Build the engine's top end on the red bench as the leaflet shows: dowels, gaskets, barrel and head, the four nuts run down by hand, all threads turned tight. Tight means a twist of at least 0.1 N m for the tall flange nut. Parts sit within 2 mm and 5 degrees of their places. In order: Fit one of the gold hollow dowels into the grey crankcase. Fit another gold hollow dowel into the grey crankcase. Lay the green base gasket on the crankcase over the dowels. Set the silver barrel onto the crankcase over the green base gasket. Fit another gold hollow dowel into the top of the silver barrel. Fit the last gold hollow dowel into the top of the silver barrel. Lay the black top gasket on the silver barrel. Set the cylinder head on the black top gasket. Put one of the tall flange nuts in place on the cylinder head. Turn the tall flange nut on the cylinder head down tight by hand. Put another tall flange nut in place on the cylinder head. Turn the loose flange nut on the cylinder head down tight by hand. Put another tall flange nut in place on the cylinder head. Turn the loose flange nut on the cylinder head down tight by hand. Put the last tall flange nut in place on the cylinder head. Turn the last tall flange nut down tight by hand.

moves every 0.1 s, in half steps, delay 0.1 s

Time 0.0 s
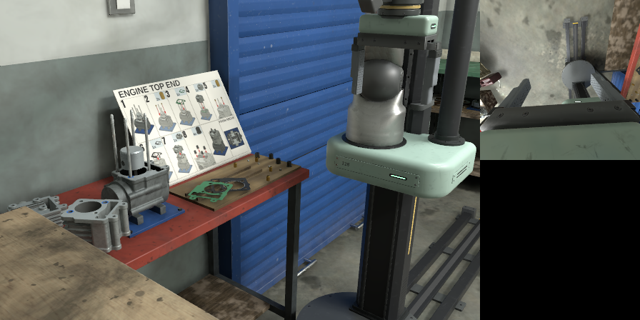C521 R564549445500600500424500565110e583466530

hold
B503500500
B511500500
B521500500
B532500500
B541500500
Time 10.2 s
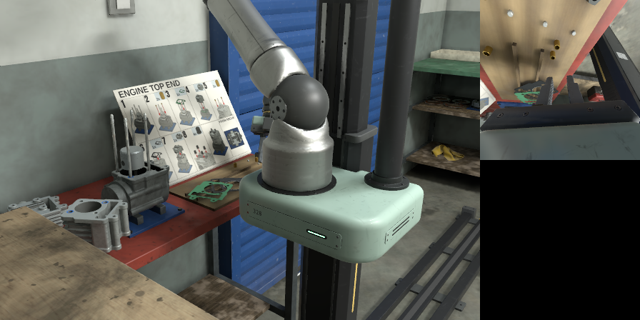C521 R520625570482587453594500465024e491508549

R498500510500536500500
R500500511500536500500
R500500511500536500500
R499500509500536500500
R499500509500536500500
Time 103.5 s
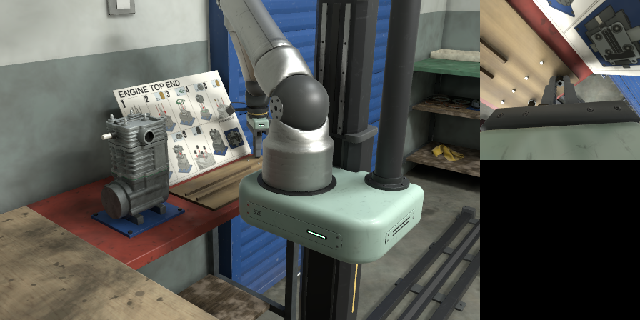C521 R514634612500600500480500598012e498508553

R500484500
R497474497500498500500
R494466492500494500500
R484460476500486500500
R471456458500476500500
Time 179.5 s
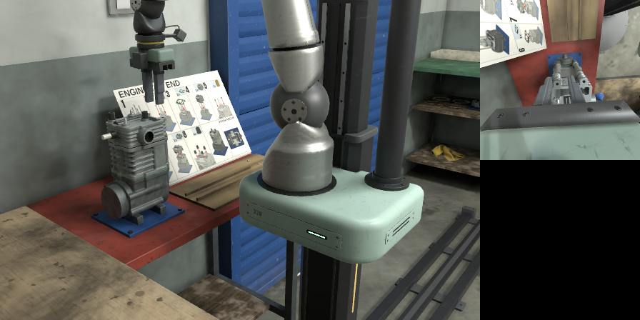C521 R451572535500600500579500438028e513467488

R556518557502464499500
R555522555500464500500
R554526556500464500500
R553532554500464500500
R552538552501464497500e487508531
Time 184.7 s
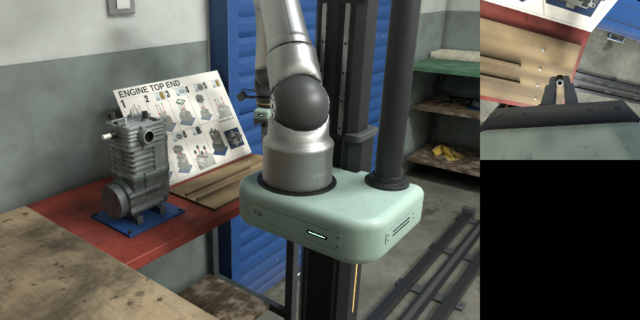C521 R520623604500600500533500594012e521494547

R444450443498462501500
R444452443500462500500
R444452443500464500500
R442452444500464500500
R444452443500462500500
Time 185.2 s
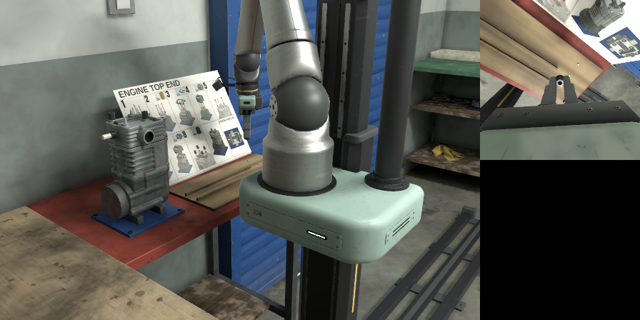C521 R504610589500600500498500600012e517481532

R444452443497462499500
R443452446497464499500
R445452445500464500500
R444452443501462502500
R444452443498462501500
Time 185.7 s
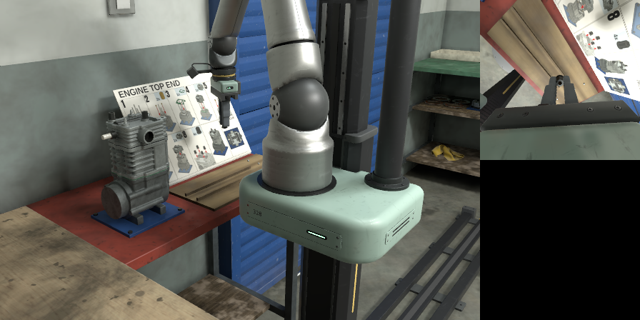C521 R488596573500600500463500593012e516473516

R442452444497464499500
R442452444500464500500
R444452443500462500500
R444452443500462500500
R443452446498462501500
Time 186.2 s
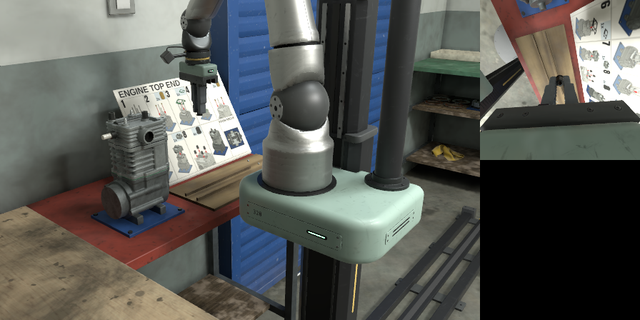C521 R473583558500600500433500574012e517468502

R444454443498464501500
R444458443500464500500
R441462442500462500500
R439472441498462501500
R437482438498464501500
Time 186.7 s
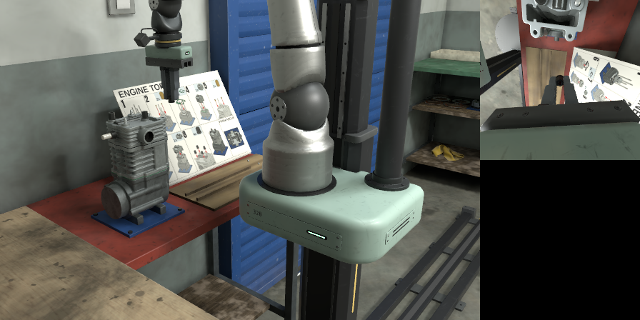C521 R456570542500600500411500545012e518466494

R436492436500464500500
R437498438500464500500
R449500450500470500500e483504511
R463500463499480503500
R482500484499490503500
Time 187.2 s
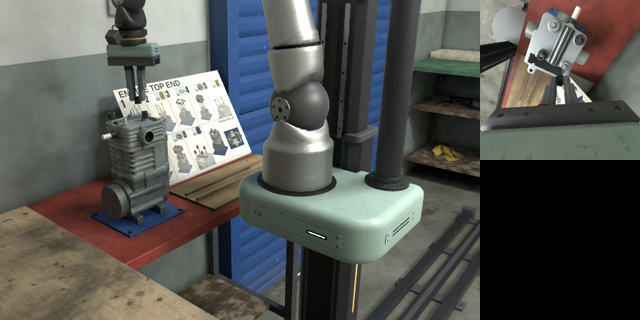C521 R439568526501600500401501513012e513467494

R493500494
R500500500
hold
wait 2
R500504500
R500508500
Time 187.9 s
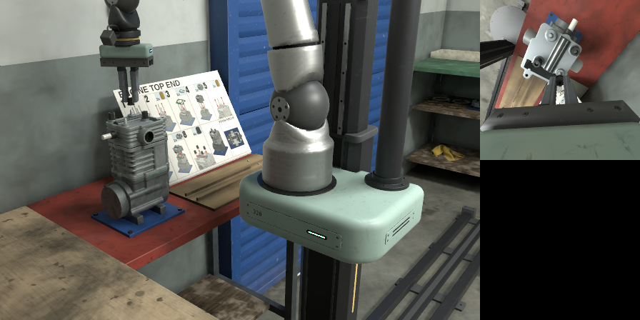C521 R437568523500600500400500509012e512468495

R500510500
R500512500
R500514500
R500514500
R500512500
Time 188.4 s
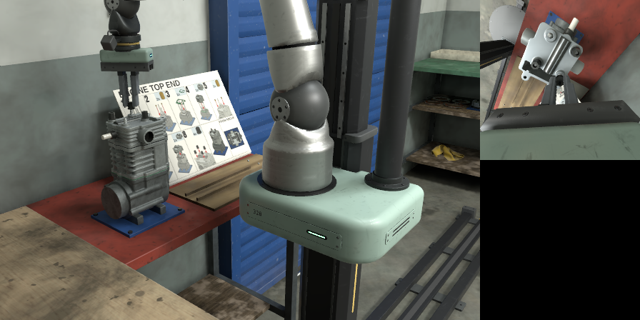C521 R437571524500600500400500509012e511468496

R500508500
R500504500
R500502500
hold
hold
R500500500499542498500
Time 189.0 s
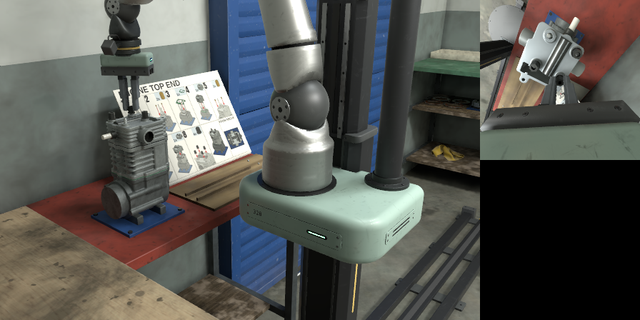C521 R437573523500600500400500509012e510468497

R500500500499586498500
R500500500500600500500
R500500500500600500500
R500500500500600500500
R501500502500600500500
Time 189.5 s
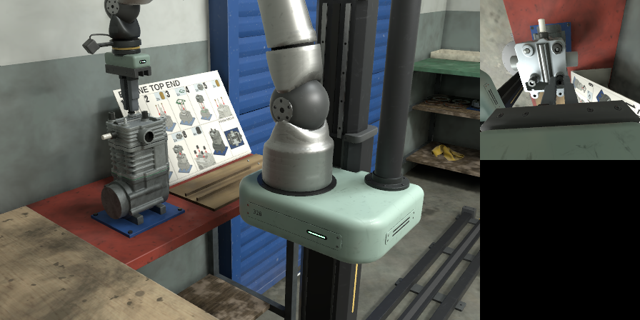C521 R437573523500600500430500571012e510468495

R501500502500600500500
R499500503499602498500
R499500503499602498500e497500503
R499500503502600499500
R499500503502600499500
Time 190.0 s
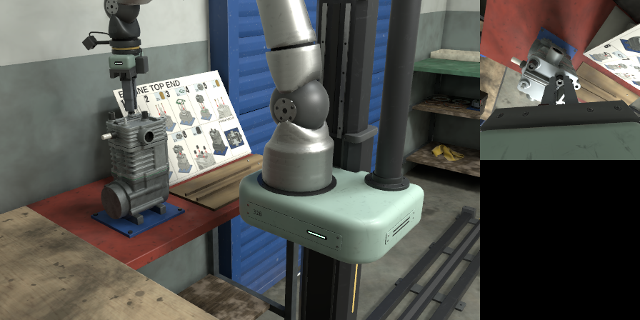C521 R437573523500600499518501598012e509468494

R499500503500600500500
R499500503500600500500
R499500503502602499500
R499500503502602499500
R499500503500600500500
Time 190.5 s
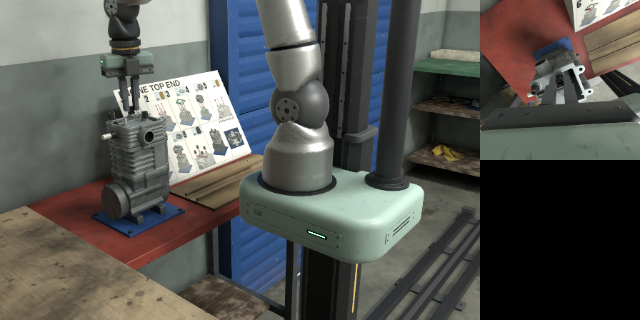C521 R437573523500600499591500541012e508468492

R500500504500600500500
R502500504502600499500
R502500504502600499500e500500500
R502500504502602499500
R502500504500602500500
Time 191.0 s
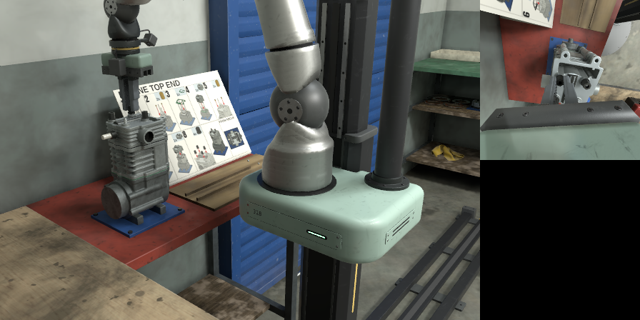C521 R437573523500600499586500449012e507468491

R502500504502602499500
R502500504502600499500
R501500502500594500510
R501500502500558500508
R501500502502520499500
